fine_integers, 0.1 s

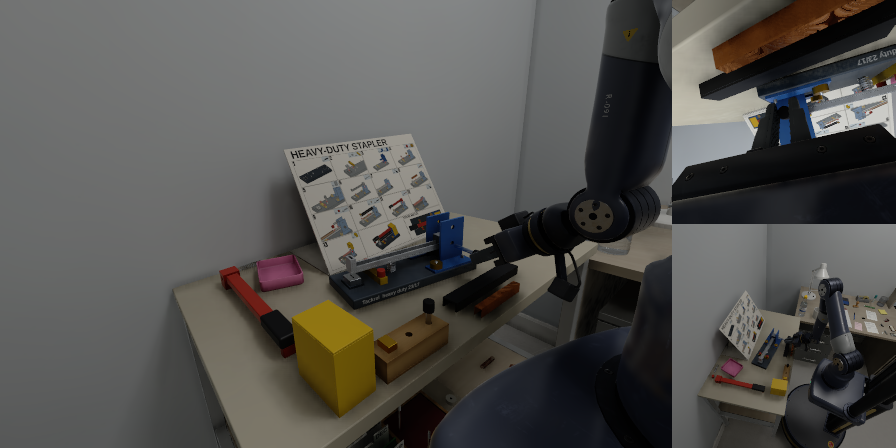R 435 -155 59, 81 6 -58, -7 100 0, 14. Camera 24 268 318, 90 -31 -31, -35 -93 -8
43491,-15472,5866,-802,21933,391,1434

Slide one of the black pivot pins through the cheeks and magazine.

43754,-15385,5872,-807,21892,382,4
